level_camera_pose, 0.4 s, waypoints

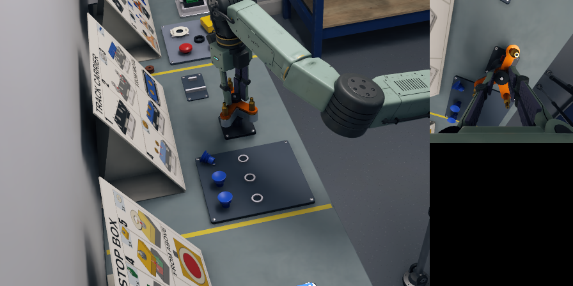R -22 829 1126, 0 100 0, 82 0 58, 28. Camera 923, -5 66 75, 100 8 0
R495707531500600500582500558028

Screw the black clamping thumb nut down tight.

R495707532500600500596500472000
